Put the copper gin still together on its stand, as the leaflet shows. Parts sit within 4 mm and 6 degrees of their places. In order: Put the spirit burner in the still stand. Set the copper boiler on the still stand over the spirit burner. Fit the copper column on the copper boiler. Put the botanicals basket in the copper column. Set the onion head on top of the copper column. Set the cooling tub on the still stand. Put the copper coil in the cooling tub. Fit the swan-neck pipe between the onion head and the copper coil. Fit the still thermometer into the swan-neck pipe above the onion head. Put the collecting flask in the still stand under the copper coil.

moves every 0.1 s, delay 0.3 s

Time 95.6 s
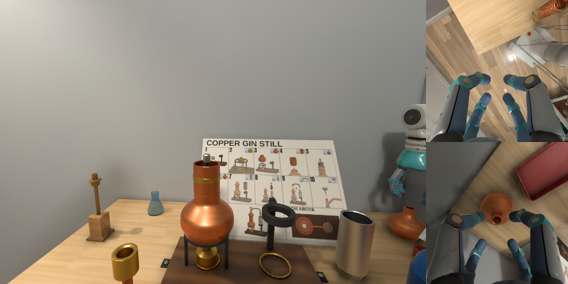C509 R639556367500600500401500513054t500466623i534500623m500534623r466500623e628479298 L415501279499600500597501524032t500523623i522500623m500477623r477500623e371462225 E476509

R500513500t500505500i495500500m500495500r505500500
R501510500i496500500m500495500r505500500
Rt500505498i493500498m500494498r506500498
R500500499t500501500i498500500m500498500r502500500
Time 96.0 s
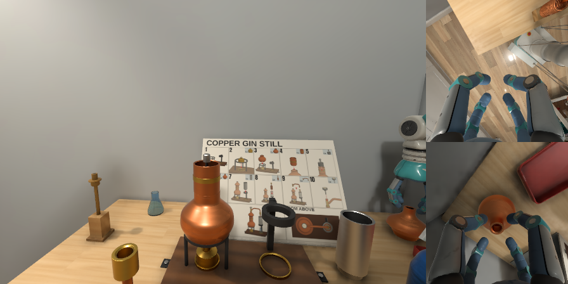C509 R638564367500600500401500513043t500472623i528500623m500529623r471500623e626484300 L415501279499600500597501524032t500523623i522500623m500477623r477500623e371462225 E476509

hold
R500499499
Rt500504500i497500500m500497500r503500500
Rt500505500i495500500m500496500r504500500
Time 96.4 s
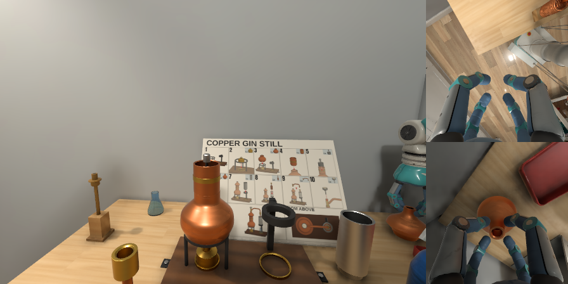C509 R638566367500600500401500513034t500476623i524500623m500524622r476500622e625486300 L415501279499600500597501524032t500523623i522500623m500477623r477500623e371462225 E476509

Rt500505500i495500500m500496500r504500500
Rt500505500i495500500m500496500r504500500
Rt500505500i495500500m500496500r504500500
Rt500505500i495500500m500496500r505500500
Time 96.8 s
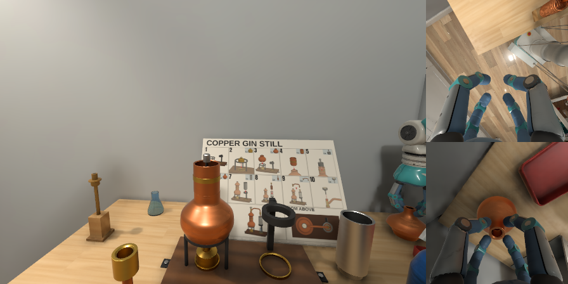C509 R638566367500600500401500513029t500480623i521500623m500522623r478500623e626486300 L415501279499600500597501524032t500523623i522500623m500477623r477500623e371462225 E476509

Rt500499500i495500500m500496500r505500500
Ri500500499m500501500r505500500
Rt500507497i492500496m500494497r506500497
Rt500512495i485500492m500486493r513500493
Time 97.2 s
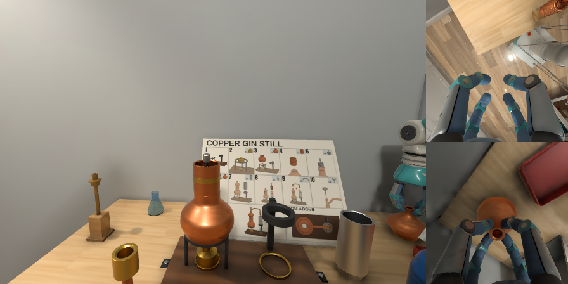C509 R638566367500600500401500513021t500484624i517500624m500518623r482500623e626486300 L415501279499600500597501524032t500523623i522500623m500477623r477500623e371462225 E476509

R500497500t500512495i484500492r514500492
R500490499r513500493
R499481499
R497471497
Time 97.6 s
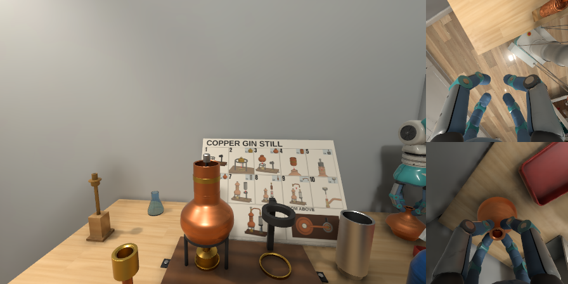C509 R638566367500600500401500513019t500485623i516500623m500517622r484500623e625486300 L415501279499600500597501524032t500523623i522500623m500477623r477500623e371462225 E476509

R494465496
R488458494i484500492m500486493r513500493
R481455491t500512494i482500491m500484492r515500492
R475456488t500513493i481500489m500482490r517500490
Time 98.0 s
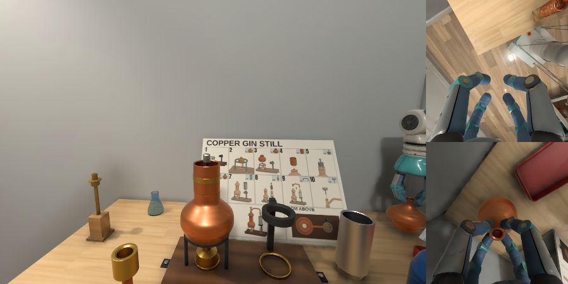C509 R637558366500600500401500513018t500485623i516500623m500517622r484500623e627481299 L415501279499600500597501524032t500523623i522500623m500477623r477500623e371462225 E476509

R470459486t500514493i480501489m500481490r518501490
R465464485i480501489r518501490
R462468484i480501489
R460472482
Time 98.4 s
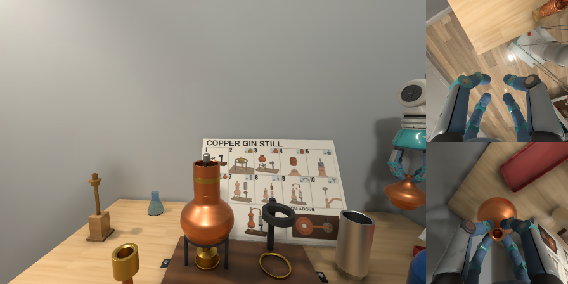C509 R628539363500600500401500513018t500485623i516500623m500517622r484500622e631470292 L415501279499600500597501524032t500523623i522500623m500477623r477500623e371462225 E476509

R458474481500499501500
R456476481500494501500
R456479481500489500500
R455481481500488500500
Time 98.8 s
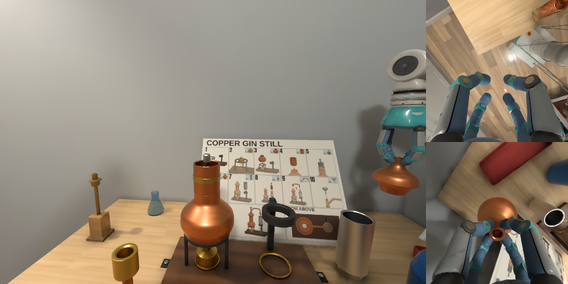C509 R611526355500600500401500513018t500485623i516500623m500517622r484500622e633462287 L415501279499600500597501524032t500523623i522500623m500477623r477500623e371462225 E476509

R454483481499488501500i480501489r517501491
R454484483499487501500e493501512
R453484485500487500500e490503517
R452484489500487500500e485504523
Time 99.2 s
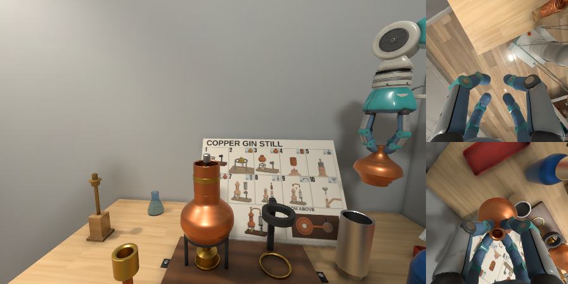C509 R591517347500600501400500498018t500485623i516500623m500517622r484500622e633459286 L415501279499600500597501524032t500523623i522500623m500477623r477500623e371462225 E476509

R451485492500487500500i480501489r517501491
R450485494500488500500t500514492i480501489r517501491
R450485495500488501500i480501489r517501491
R450484496500488501500i480501489r517501491
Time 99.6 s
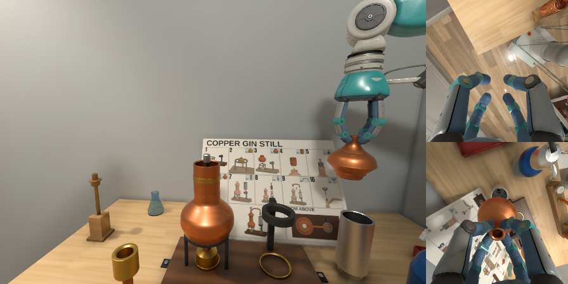C509 R570511342500600500402500478018t500485623i516500623m500517622r484500622e628461294 L415501279499600500597501524032t500523623i522500623m500477623r477500623e371462225 E476509

R451484497500488500500i480502489m499482490r517502491
R451484498500487500500i480502489m499482490r517502491
R450485498500487500500i480502489m499482490r517502491
R450485499500488501500i480502488m499482490r517502491
